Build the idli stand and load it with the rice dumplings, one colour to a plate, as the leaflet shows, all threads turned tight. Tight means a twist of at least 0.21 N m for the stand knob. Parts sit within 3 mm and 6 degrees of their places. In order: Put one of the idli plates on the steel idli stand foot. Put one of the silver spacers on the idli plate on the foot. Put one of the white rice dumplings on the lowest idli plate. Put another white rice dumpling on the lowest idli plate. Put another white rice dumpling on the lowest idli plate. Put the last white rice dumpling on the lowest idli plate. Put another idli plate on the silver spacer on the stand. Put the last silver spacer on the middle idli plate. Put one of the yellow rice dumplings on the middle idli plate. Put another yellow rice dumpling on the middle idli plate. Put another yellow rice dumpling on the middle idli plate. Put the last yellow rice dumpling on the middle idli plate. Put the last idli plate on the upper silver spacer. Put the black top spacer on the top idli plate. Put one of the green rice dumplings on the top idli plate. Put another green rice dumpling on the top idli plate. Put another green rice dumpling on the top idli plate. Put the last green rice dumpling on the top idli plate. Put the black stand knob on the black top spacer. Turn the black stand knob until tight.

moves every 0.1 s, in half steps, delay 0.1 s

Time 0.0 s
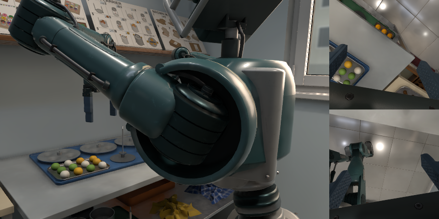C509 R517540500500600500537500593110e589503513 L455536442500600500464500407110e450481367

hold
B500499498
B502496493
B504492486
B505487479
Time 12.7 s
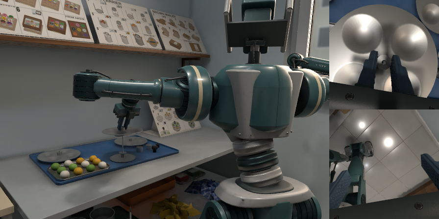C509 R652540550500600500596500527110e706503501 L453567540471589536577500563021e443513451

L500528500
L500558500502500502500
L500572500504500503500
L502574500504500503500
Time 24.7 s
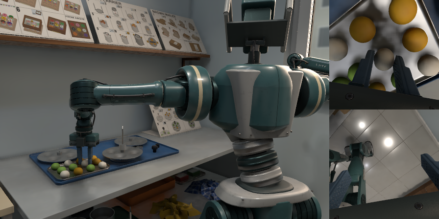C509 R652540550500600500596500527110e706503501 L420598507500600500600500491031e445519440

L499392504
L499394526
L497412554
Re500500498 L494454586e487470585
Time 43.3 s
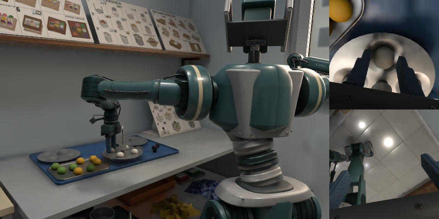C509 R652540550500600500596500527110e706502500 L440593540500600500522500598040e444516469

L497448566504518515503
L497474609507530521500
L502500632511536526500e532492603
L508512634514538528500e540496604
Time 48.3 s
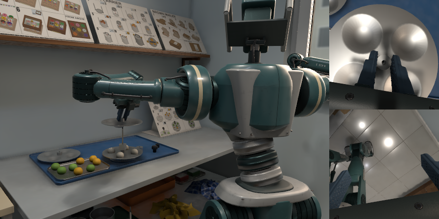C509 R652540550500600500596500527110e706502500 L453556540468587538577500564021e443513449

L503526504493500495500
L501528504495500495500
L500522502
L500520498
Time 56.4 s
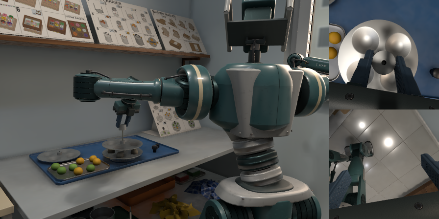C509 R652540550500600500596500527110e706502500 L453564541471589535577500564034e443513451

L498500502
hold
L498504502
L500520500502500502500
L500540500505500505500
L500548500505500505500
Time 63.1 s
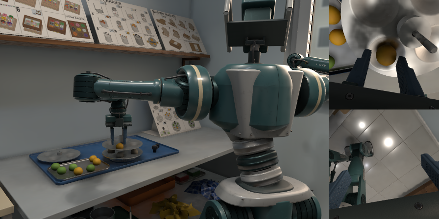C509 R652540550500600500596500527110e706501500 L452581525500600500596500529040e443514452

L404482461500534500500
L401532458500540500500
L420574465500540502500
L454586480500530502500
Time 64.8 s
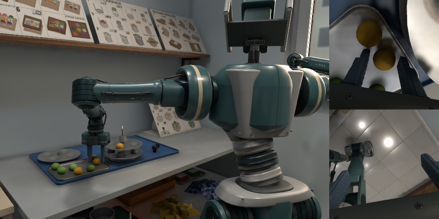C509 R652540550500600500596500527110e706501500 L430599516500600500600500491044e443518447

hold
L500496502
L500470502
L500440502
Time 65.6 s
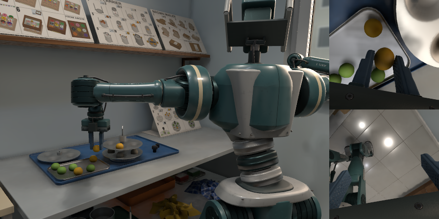C509 R652540550500600500596500527110e706501500 L430585517500600500600500491030e444517444

Re499504504 L512464605
L524480608500500502500
L554492594
L578494577
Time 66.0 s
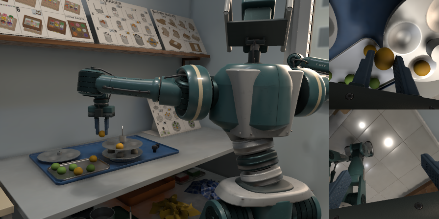C509 R652540550500600500596500527110e706502500 L432572537500600500600500491030e443510464

L593504557
L593520543
L565536525
L531544512
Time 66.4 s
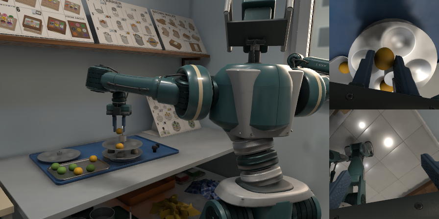C509 R652540550500600500596500527110e706502500 L448573550499600500600500491030e446508477

L510534503
L502516500
hold
hold
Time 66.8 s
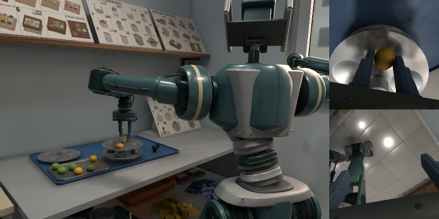C509 R652540550500600500596500527110e706502500 L455580553500600500600500491030e447510480

L500512498
L500520498e501498504
L500518498
L500508502500500500510
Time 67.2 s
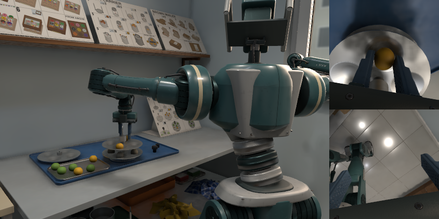C509 R652540550500600500596500527110e706502500 L455583553500600500600500491030e447510480

hold
hold
hold
L500494498
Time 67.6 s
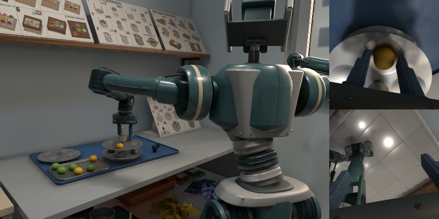C509 R652540550500600500596500527110e706502500 L455584553500600500600500491040e447510481

L494468497500498500500
L481446491502492498504
L449454475506474499500
L417478458508456501500
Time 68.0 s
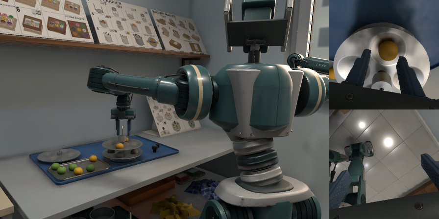C509 R652540550500600500596500527110e706502500 L452576551500600501600500496044e446508478

L398504452508446501500
L392520449510444501500
L397528440510442503500
L407530427509438505500
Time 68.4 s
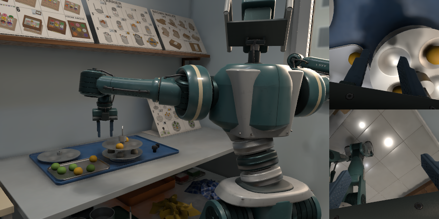C509 R652540550500600500596500527110e706502500 L430578540498600508594500535044e443511465

L429532410509436507500
L451532397509436509500
L475530388509438509500
L495528384507442509500
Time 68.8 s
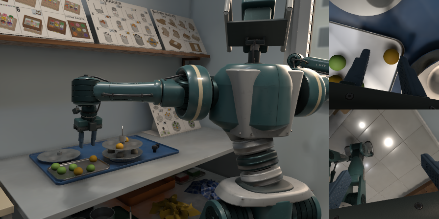C509 R652540550500600500596500527110e706502500 L417585520487599511567500574044e443516446

L506528384505444509500e537532392
L507526388505448507500e541532403
L507522406503456506500e538526424
L505516430501468504500e532516446
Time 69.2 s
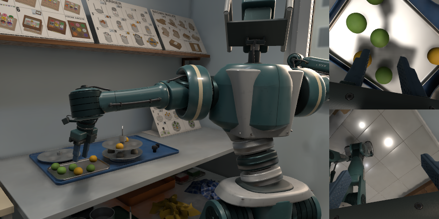C509 R652540550500600500596500527110e706502500 L418590495477597508533499595044e451523423

L503508464500482502500
hold
L500502498
hold
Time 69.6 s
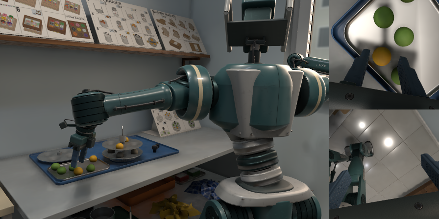C509 R652540550500600500596500527110e706502500 L418592489475597506521500598044e455525416

L500504500
L500524500
L500544498
L498538498
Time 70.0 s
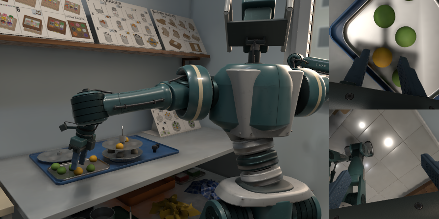C509 R652540550500600500596500527110e706502500 L418595488475597505522500598044e455525416

L498516500500500500485
L500504500
hold
hold
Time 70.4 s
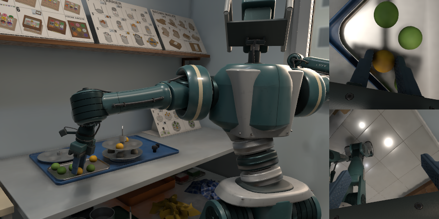C509 R652540550500600500596500527110e706502500 L418599488475597505522500598034e454524417

L502494500
L506466503
L515436510
L543424528e500506502
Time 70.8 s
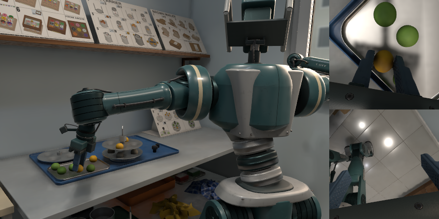C509 R652540550500600500596500527110e706502500 L419596489475597505522500598031e454524416

L574430548e487500520
L592446565e474488543
L601464572e465480564
L600472580e462476588
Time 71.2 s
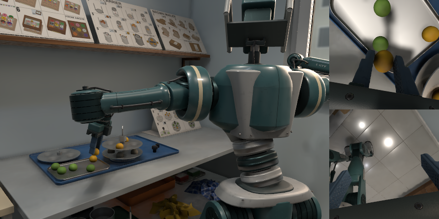C509 R652540550500600500596500527110e706503500 L432582498475597506522500598030e452523420

L595474586
L586472594
L579476600
L573482605
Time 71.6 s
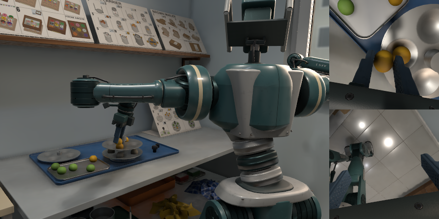C509 R652540550500600500596500527110e706502500 L455575519474596506522500598030e444517442

L565494600e505460630
L547520571e509478594
L525542538
L508538513
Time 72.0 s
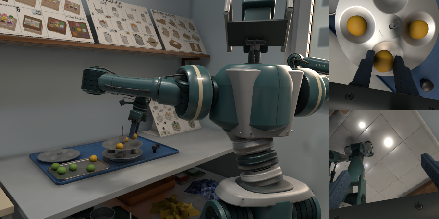C509 R652540550500600500596500527110e706502500 L466576537474597505521500598030e444509469

L501518504
hold
hold
L500500500
hold
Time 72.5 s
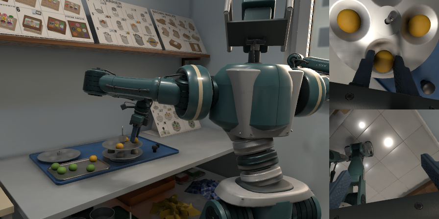C509 R652540550500600500596500527110e706502500 L467580538475597506522500598030e444511472

L500502500
L498510500
L498520500
L498518500
L500508502500500500510
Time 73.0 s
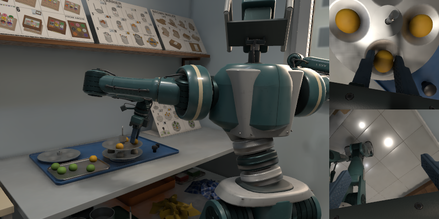C509 R652540550500600500596500527110e706502500 L467582539475597506522500598030e444511472

L500502500
hold
hold
L500496500
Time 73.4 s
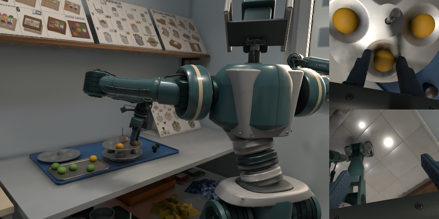C509 R652540550500600500596500527110e706502500 L467583539475597506522500598040e444512472

L500470500
L496442501
L474424500499494496500
L448426499497488492504
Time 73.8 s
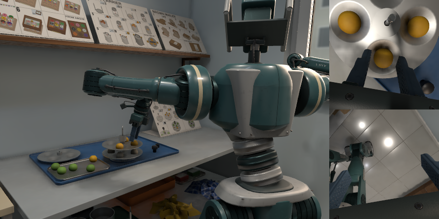C509 R652540550500600500596500527110e706502500 L466577539475597506522500598040e444510471

L417460499498480488500
L400498495498476486500
L393520484498474484500
L395526470498474482500
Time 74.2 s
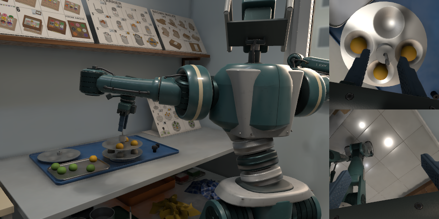C509 R652540550500600500596500527110e706502500 L451568538483599501509500600044e443510464

L401530454500474484500
L412538448502474486500
L431560454502480488500
L454580468501486492500e502510488
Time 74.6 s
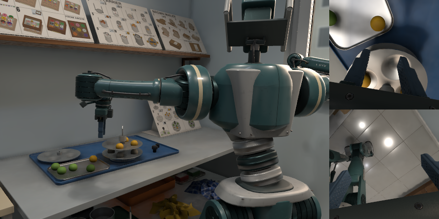C509 R652540550500600500596500527110e706502500 L430575529496600499489500599044e443514455

Re500504502 L476582483501494496500e500506502
L493566493
L500536500
L502512500
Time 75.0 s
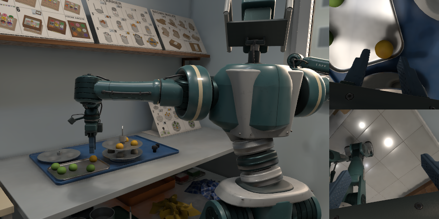C509 R652540550500600500596500527110e706502500 L423591524500600500483500599044e443516455

hold
hold
L500524500
L500544500
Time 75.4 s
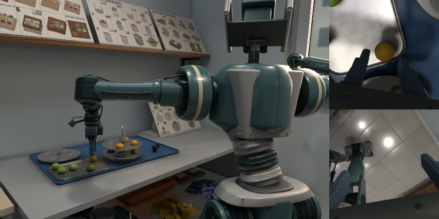C509 R652540550500600500596500527110e706502500 L424592524500600500483500599044e443516455

L500538500
L500516500500498500485
hold
hold
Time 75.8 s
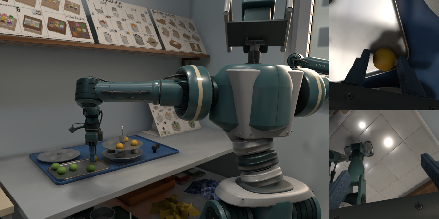C509 R652540550500600500596500527110e706502500 L423599524500600500483500598038e443517457

hold
L500494500
L500468500
L502434502
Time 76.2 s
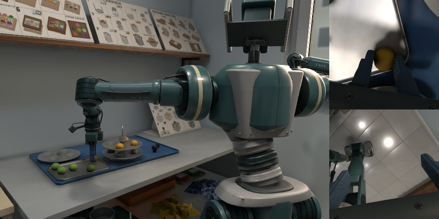C509 R652540550500600500596500527110e706502500 L424598524500600499483501598031e443517457

L509406509
L520398519
L546434545
L570480564e501484553
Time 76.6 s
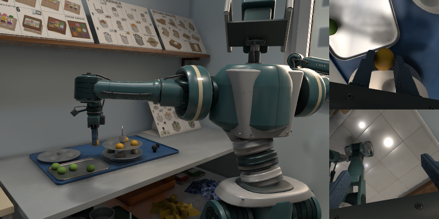C509 R652540550500600500596500527110e706502500 L427579527500600500482500598030e443515454

L570510564e504484559
L552516547
L529510526
L513504512
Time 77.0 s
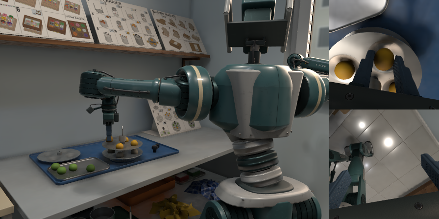C509 R652540550500600500596500527110e706502500 L439580539500600499483500598030e443512465

L504502503
hold
hold
hold
L500510500
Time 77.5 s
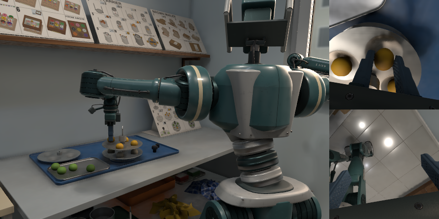C509 R652540550500600500596500527110e706502500 L440580540500600500482500598030e443512466

L500520500
L500518500
L500508500500502500510
hold
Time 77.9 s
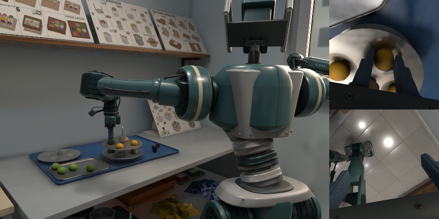C509 R652540550500600500596500527110e706502500 L440584540500600500483500598032e444513467

L500500500500500500500
hold
L496498499500502500500
L476490499499512506500
L448482497500522512500
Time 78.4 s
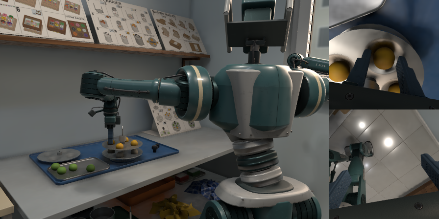C509 R652540550500600500596500527110e706502500 L440584540500600500484500599040e443513467

L416488497502536518503
L392502495501550524500
L379510496502556529500
L375512497506558529500
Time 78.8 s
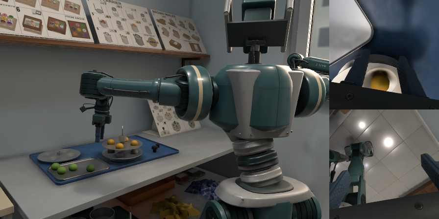C509 R652540550500600500596500527110e706502500 L424582539487599501509500600043e443513466

L375510499510558528500
L377510500514558528500e498506484
L381514502517556526500
L391516503519554523500
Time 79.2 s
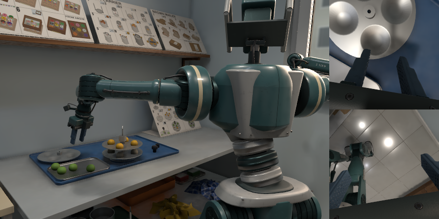C509 R652540550500600500596500527110e706502500 L397584538472594516550500587043e443515463

L421526503516544518500
L451532502512532514500
L477522503509516507500
hold
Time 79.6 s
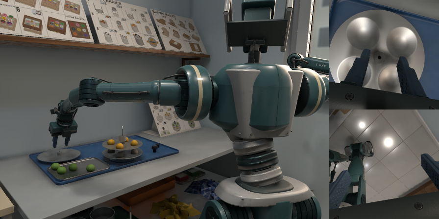C509 R652540550500600500596500527110e706502500 L381588539468588534574500568043e443519464

L498500500
L500500500500500500500
hold
L500506500
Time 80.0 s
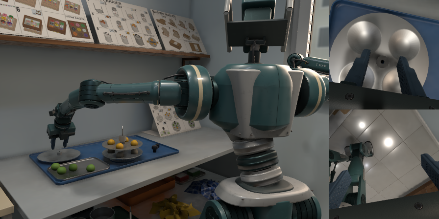C509 R652540550500600500596500527110e706502500 L379590539468587538577500564043e443520463

L500526500
L500546500
L500538500
L500518500500500500460
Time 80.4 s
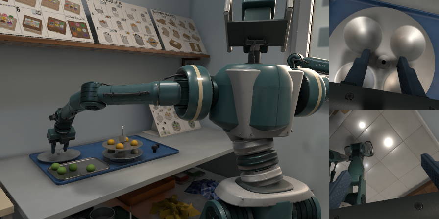C509 R652540550500600500596500527110e706502500 L379597539468587538577500564043e443522465

L500504500500500500460
L500500500500500500460
L500500500500500500466
hold
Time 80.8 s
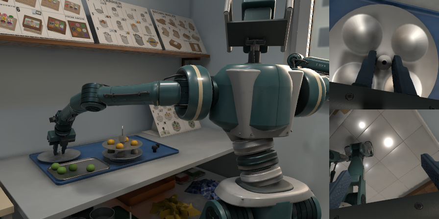C509 R652540550500600500596500527110e706502500 L379598539468587538577500564022e444523466

hold
L500494500
L500464500
L500430500
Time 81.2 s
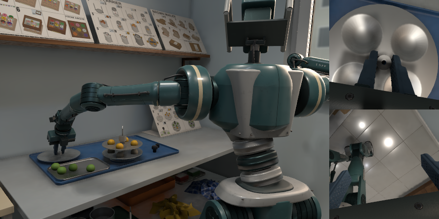C509 R652540550500600500596500527110e706502500 L379597539468587538577500564021e443522466

L500400500
L502384500
L514382502
L532390500
